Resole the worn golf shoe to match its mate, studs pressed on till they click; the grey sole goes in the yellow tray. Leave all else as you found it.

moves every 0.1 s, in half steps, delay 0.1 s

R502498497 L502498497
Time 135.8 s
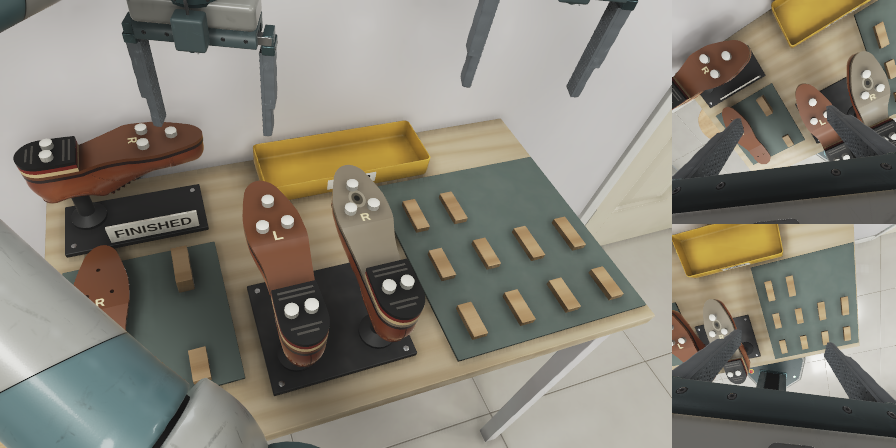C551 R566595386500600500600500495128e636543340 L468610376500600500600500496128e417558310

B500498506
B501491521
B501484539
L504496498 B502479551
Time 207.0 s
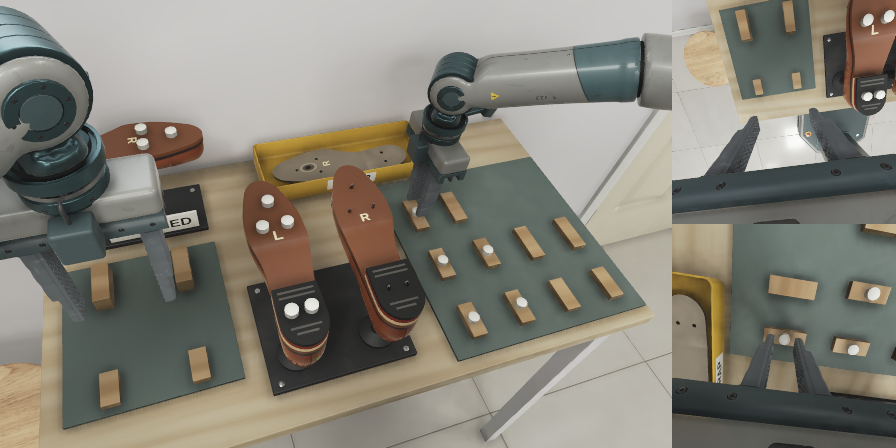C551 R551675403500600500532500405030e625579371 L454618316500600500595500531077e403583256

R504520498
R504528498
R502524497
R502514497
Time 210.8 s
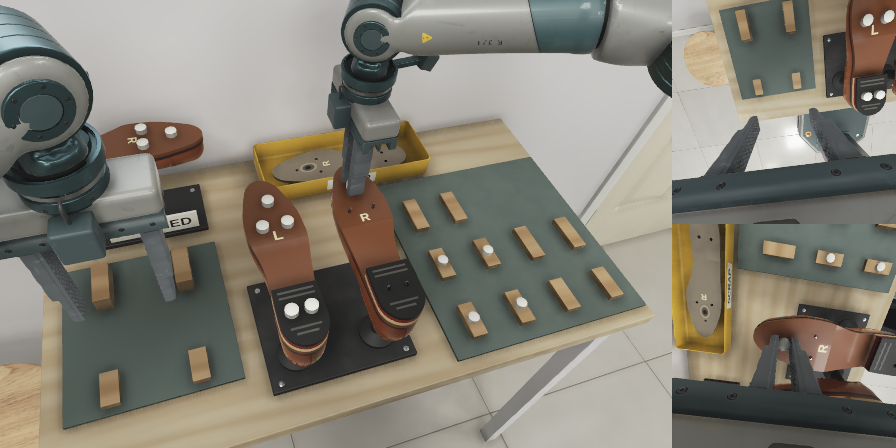C551 R516642382499600500532500405017e598560360 L454618316500600500595500531077e403583257

hold
hold
hold
hold
R504514498
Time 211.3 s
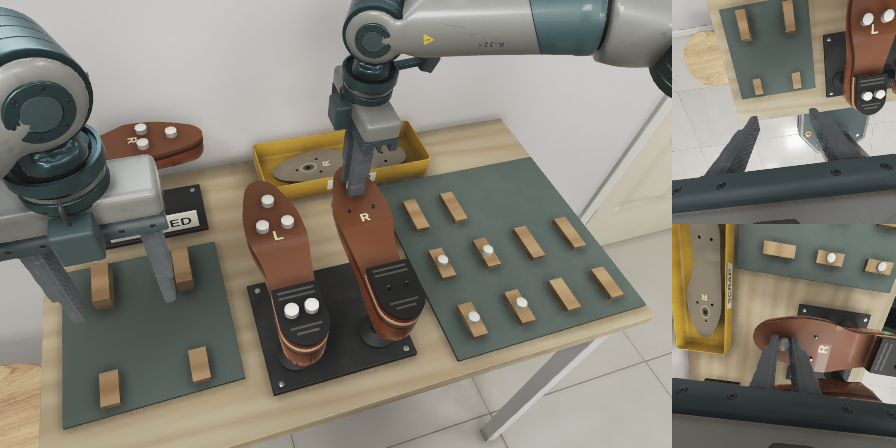C551 R516642382499600500532500405017e598561360 L454618315500600500595500531077e403583257

R504506498
R504500498
R502492497
hold
hold
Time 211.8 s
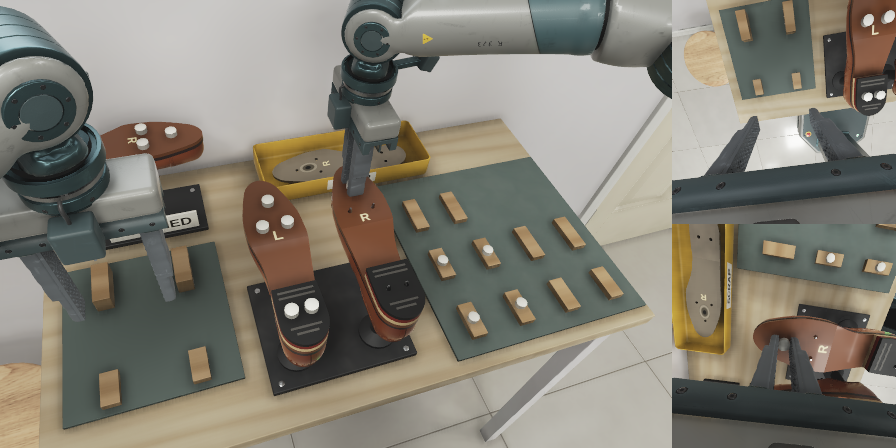C551 R516642382500600499532500405017e598561360 L454619316500600500595500531077e403583257

hold
R502492497500500500513
hold
R504494498
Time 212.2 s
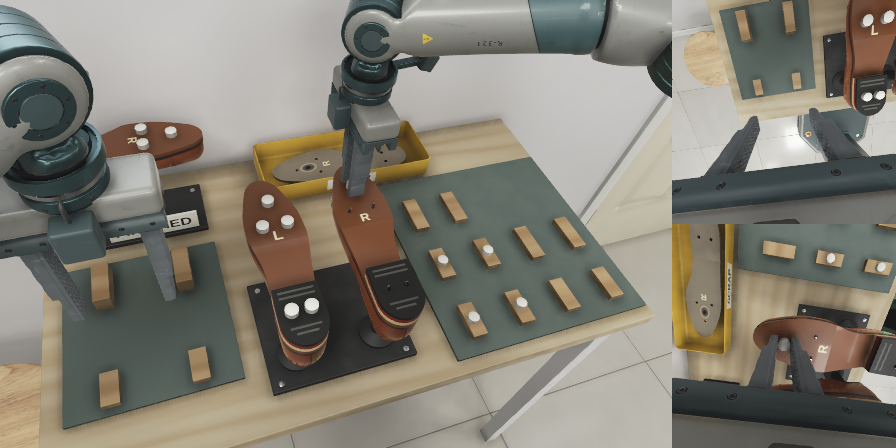C551 R516642382500600500532500405030e598560360 L454618316500600500595500531077e403583257

hold
R506486499
R510462500
R533448494e528466490
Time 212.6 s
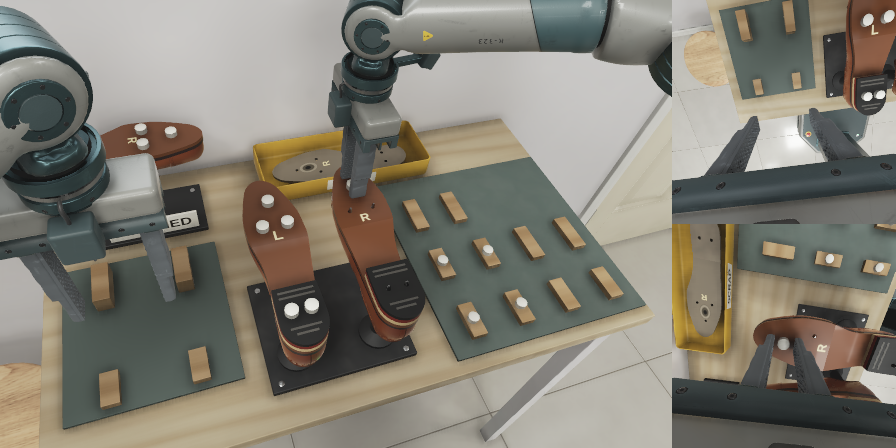C551 R517640382500600499532500405030e599559360 L454618316500600500595500531077e403583257

R574458487
R607480481
R626500479
R623524479500500500500
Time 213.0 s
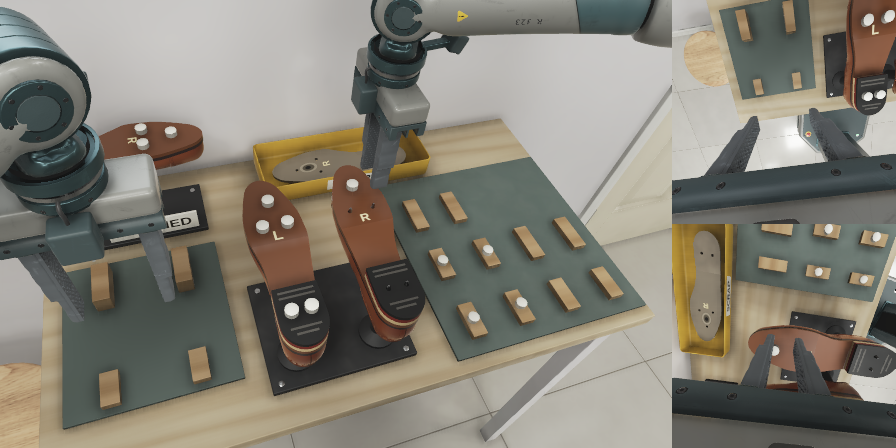C551 R529634380500600500532500405030e614553360 L454618316500600500595500531077e403583257

R612550481
R593578483e576522513
R574600487
R561612488
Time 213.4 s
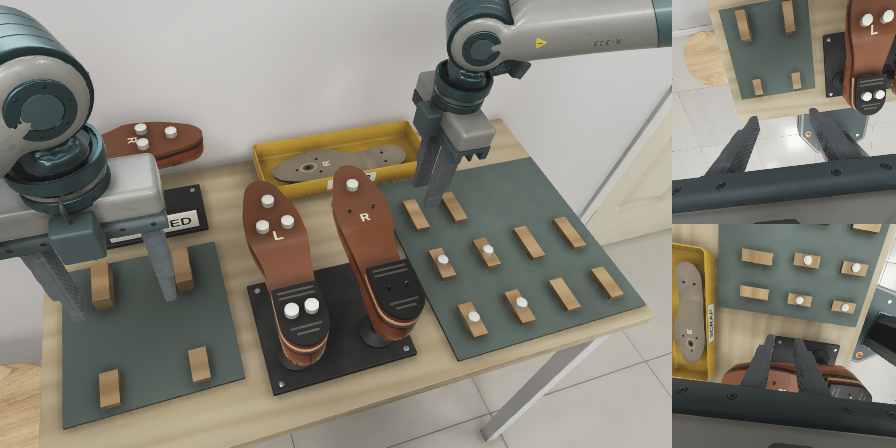C551 R547643377500600500532501405030e630555362 L454618316500600500595500531077e403583256

R556616489
R552610491
R544598491e518548520
R533580494e512538515
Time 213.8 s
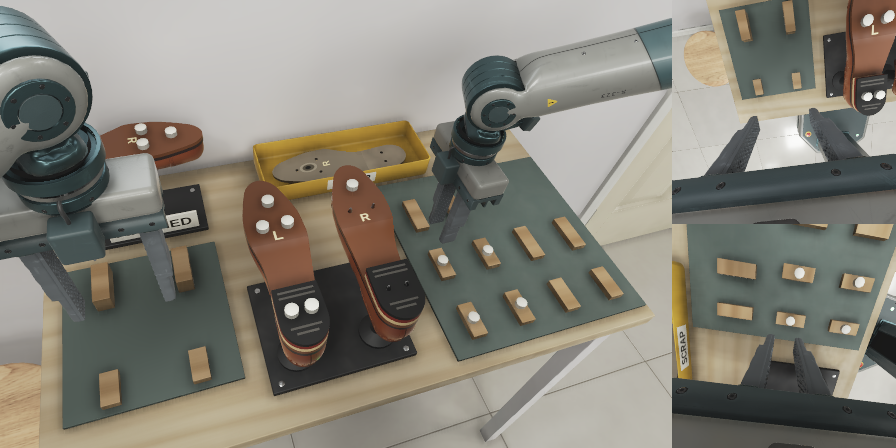C551 R557663376500600500532500405030e635564366 L454618316500600500595500531077e403583256

R521564495
R509544497
R505524496
hold
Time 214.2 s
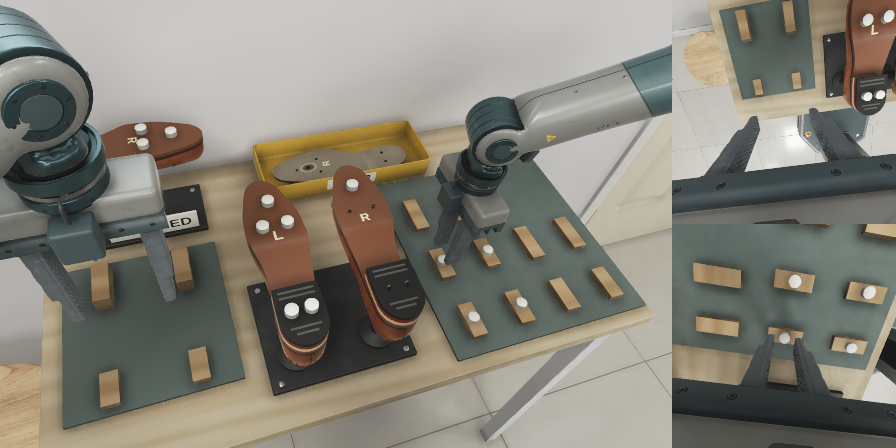C551 R560674376500600500532500405030e636568367 L454618316500600500595500531077e403583256

hold
R503498499
hold
hold
R501508498
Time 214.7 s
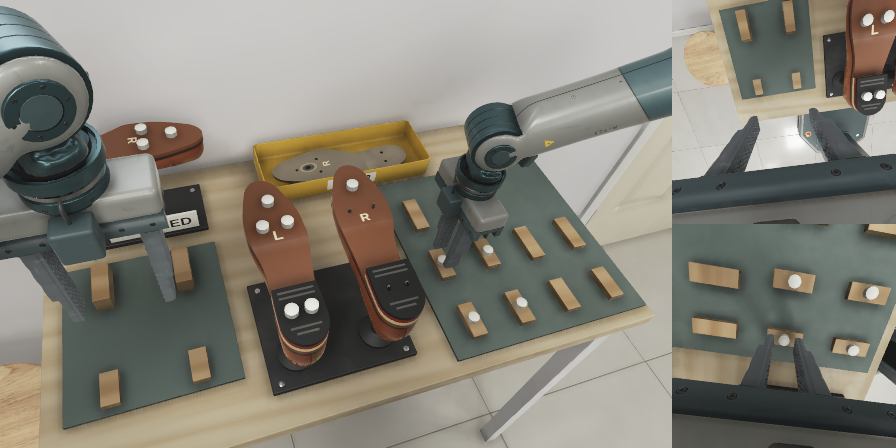C551 R560675376500600500532500405030e636569367 L454618316500600500595500531077e403583256

R501518498
R502524497
R504524498
hold
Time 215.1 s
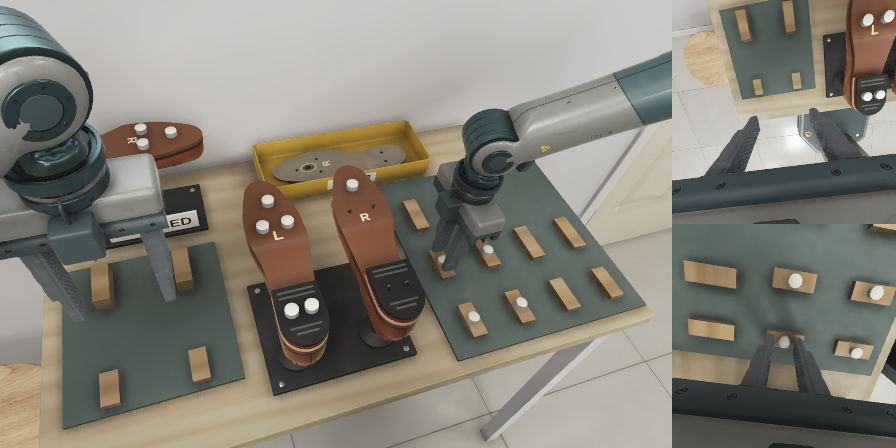C551 R560679375500600500532500405030e635571368 L454618316500600500595500531077e403583256

R501506498
hold
R501500498500500500470
hold
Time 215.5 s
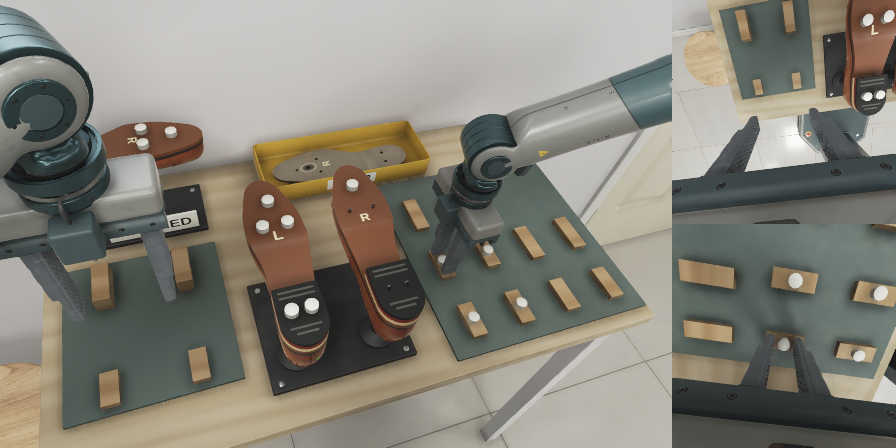C551 R560680375500600500532500405030e635572368 L454618316500600500595500531077e403583256

hold
hold
R501494498
R500472500
R497444498
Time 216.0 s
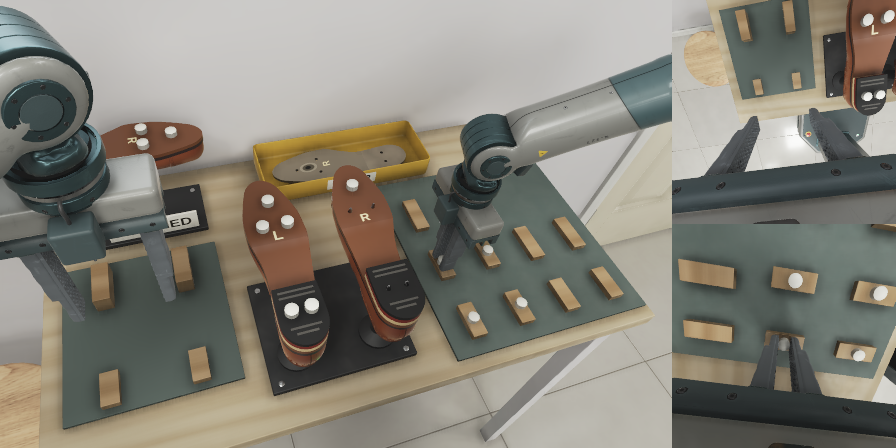C551 R560679375500600500532500405017e635572368 L454618316500600500595500531077e403583256

R485414497e497452483
R473396494e487444479
R461384493e480440477
R458382491e475444476
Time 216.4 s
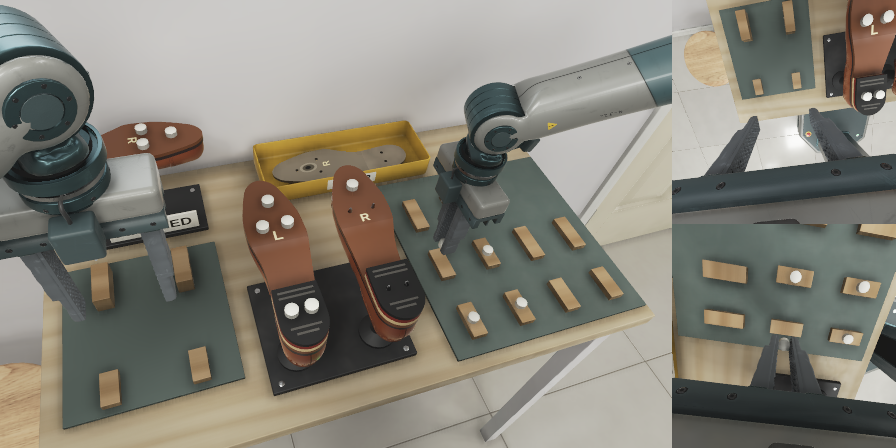C551 R557665375500600500532500405017e635564366 L454618316500600500595500531077e403583256

R457380492e474446475
R454382493e466448475
R441392491
R424408487
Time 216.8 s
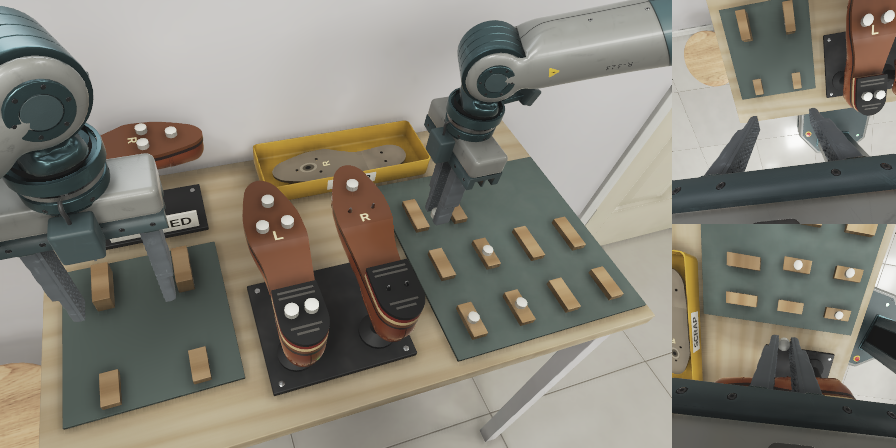C551 R547642374500600500532500405017e628552360 L454618316500600500595500531077e403583256

R402438484
R389464483
R386486483
R395496484
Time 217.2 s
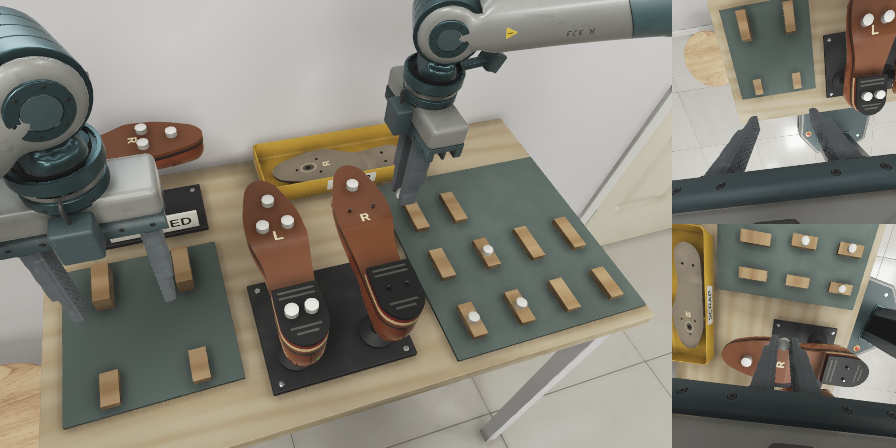C551 R531634372501600499532499405017e616550358 L454618316500600500595500531077e403583256

R417506487e416514489
R441512491
R467522495
R485528497
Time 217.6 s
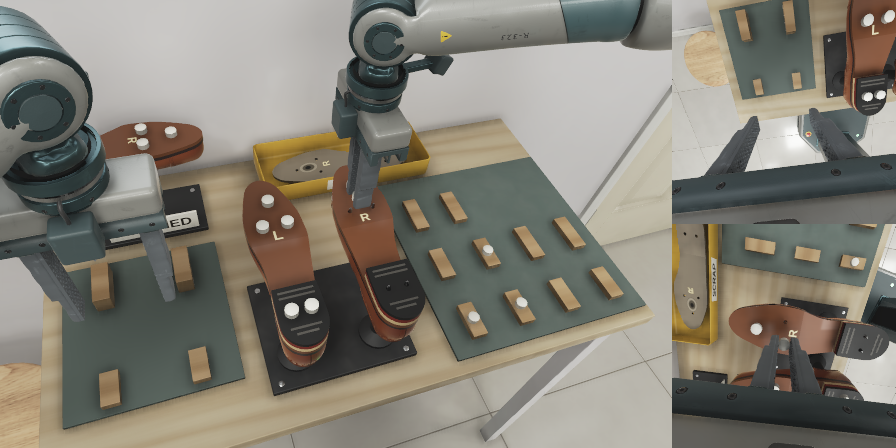C551 R516636370501600500532500405017e599553357 L454618316500600500595500531077e403583257

R497522498
R501512498
hold
hold
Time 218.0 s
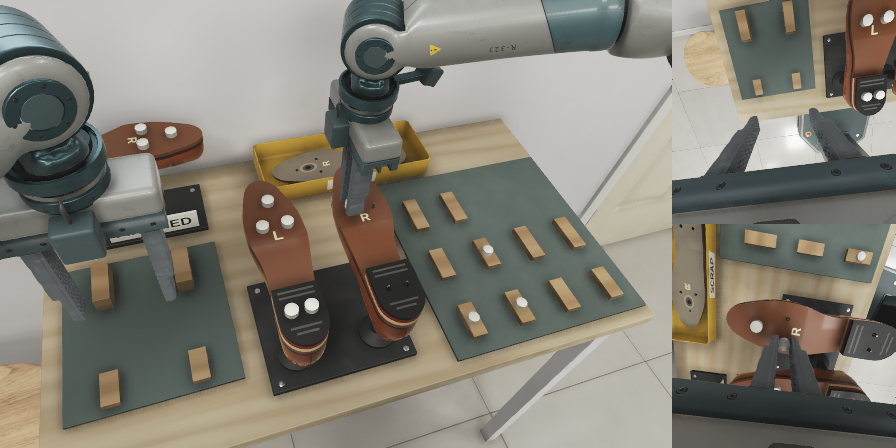C551 R516639370500600500532500405017e598554357 L454618316500600500595500531077e403583257

hold
R504504498
R504510498
R504518498
R501520498
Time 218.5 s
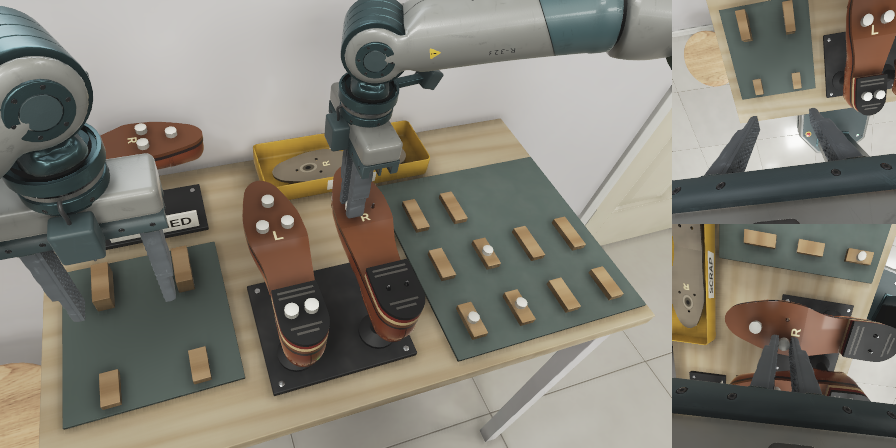C551 R516640370500600500532500405017e598555357 L454618316500600500595500531077e403583257

R501522498
R501524498
hold
R502524497500500500500
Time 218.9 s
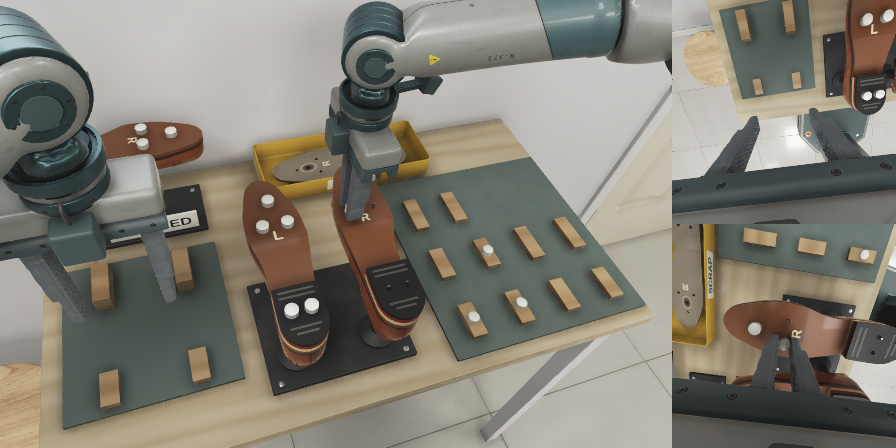C551 R516642370500600500532500405017e598556358 L454618315500600500595500531077e403583257

hold
R502522497
R502514497
R502506497
R502498497
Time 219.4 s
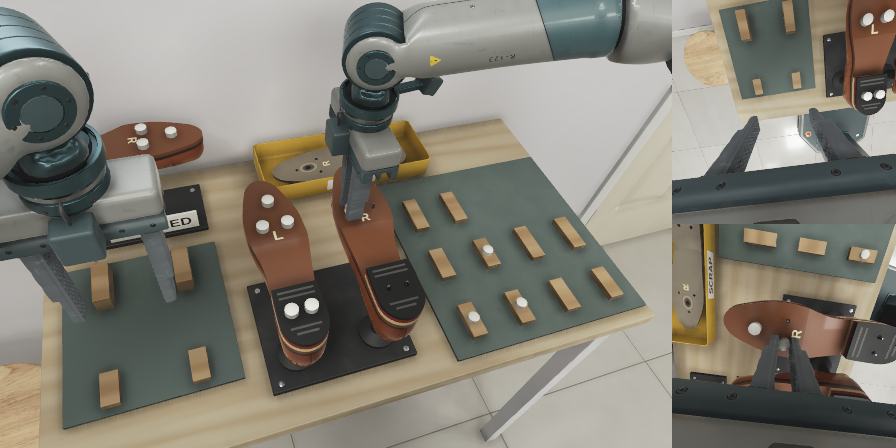C551 R516642370500600501531501405017e598556358 L454619316500600500595500531077e403583257

R502492497
hold
hold
hold
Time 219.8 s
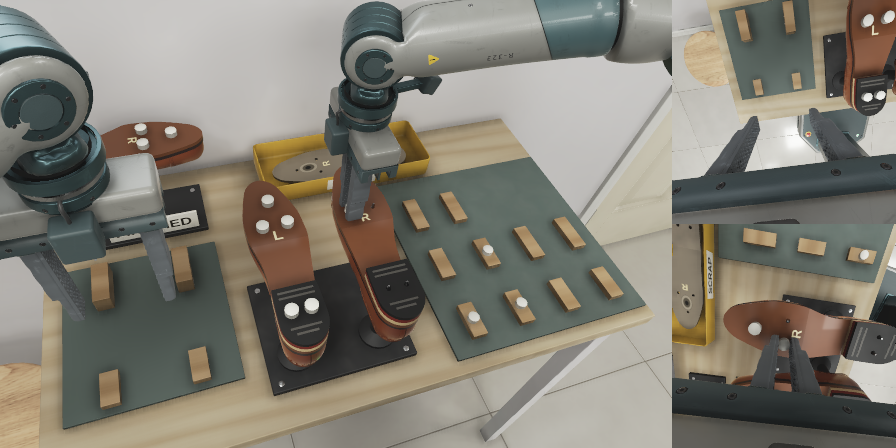C551 R516642370500600500532500405017e598556358 L454619316500600500595500531077e403583257

R502490497500500500513
hold
hold
hold
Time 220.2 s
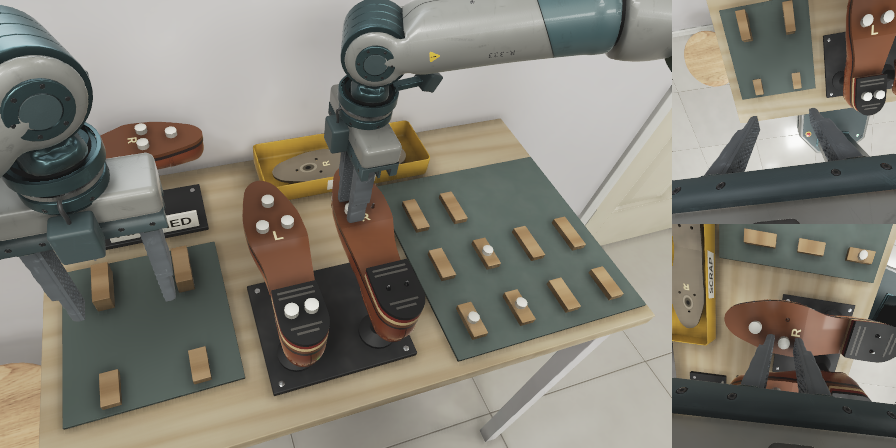C551 R516640370500600500532500405030e598555358 L454618316500600500595500531077e403583257

R507488500
R512462501
R537450506
R577458511e569472501
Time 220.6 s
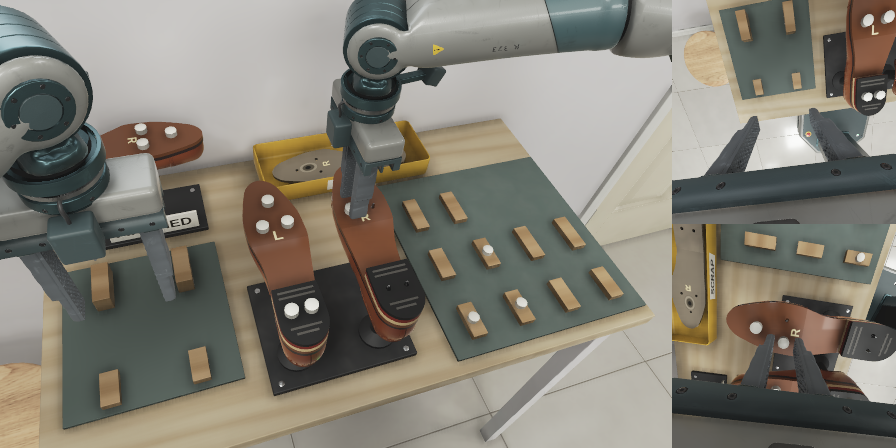C551 R517636370500600500532500405030e601553357 L454618316500600500595500531077e403583257

R611480517e601478508
R630498523e618488512
R631516524e616502514
R626534520e611514515
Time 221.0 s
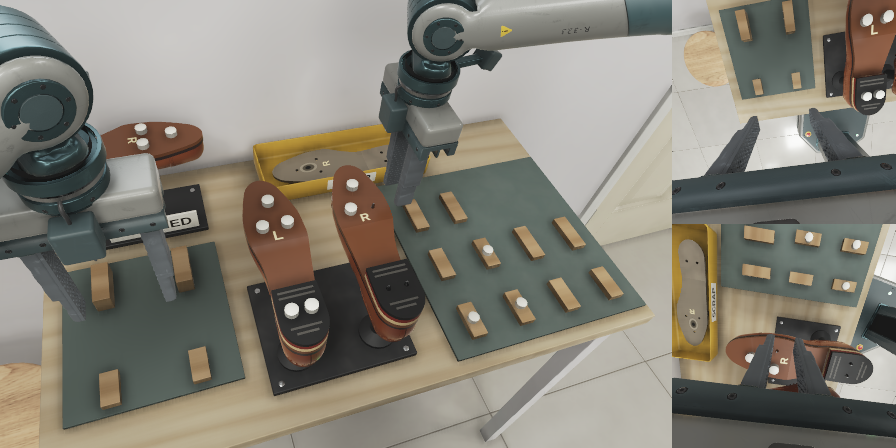C551 R538634374500600501532501405030e620550359 L454618316500600500595500531077e403583257

R617554519e601526515
R609574518e591536516
R603586516
R598592516
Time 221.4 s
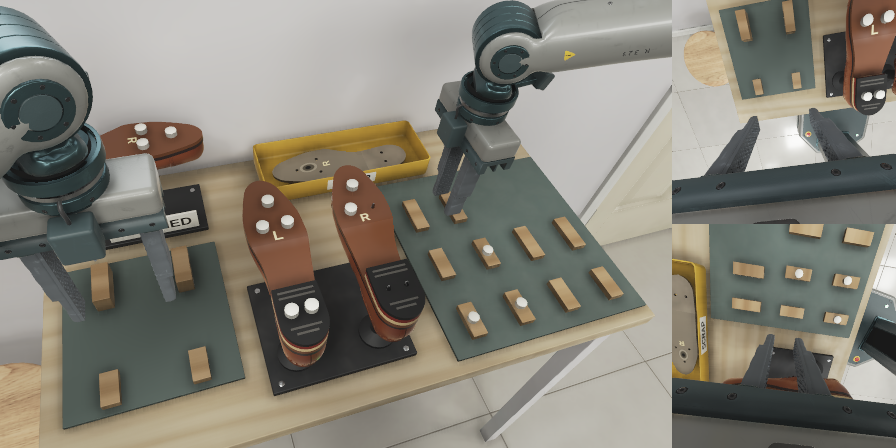C551 R557646378500600500532500405030e637555361 L454618316500600500595500531077e403583256

R596594515
R595594513
R590590513e565550508
R581580512e555544504
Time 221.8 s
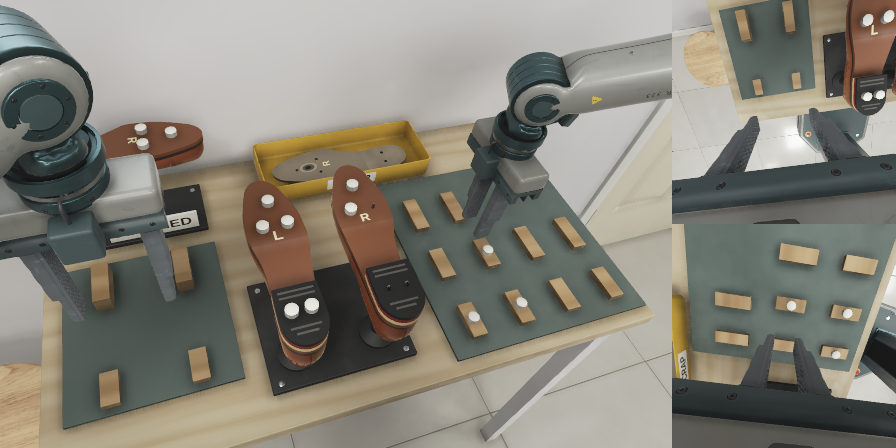C551 R573663381500600500532500405030e650564363 L454618316500600500595500531077e403583256

R561568510e541538504
R538558504e522534507
R521542502
hold
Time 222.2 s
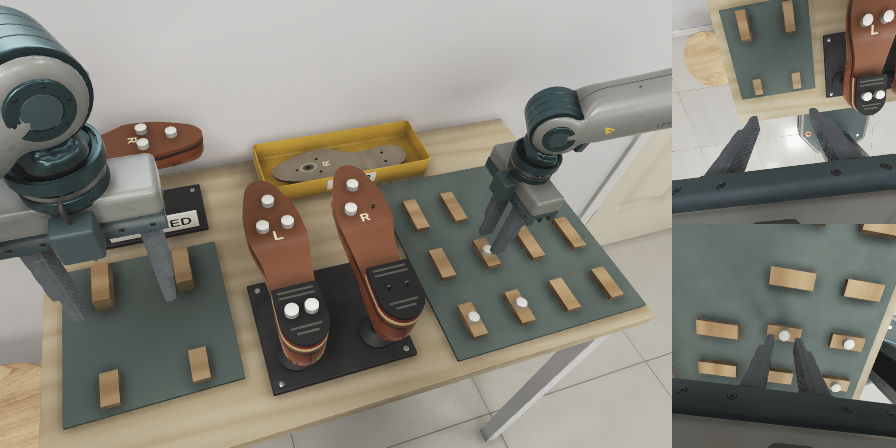C551 R581674382500600500532500405030e656570364 L454618316500600500595500531077e403583256

R503508499
hold
hold
hold
R503508499
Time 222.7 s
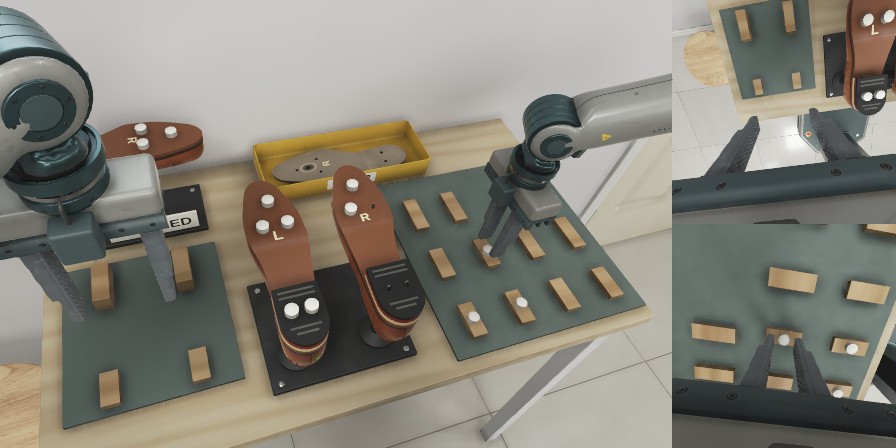C551 R581675382500600500532500405030e656570364 L454618316500600500595500531077e403583256

R504518498
R504526498
R503524499
hold
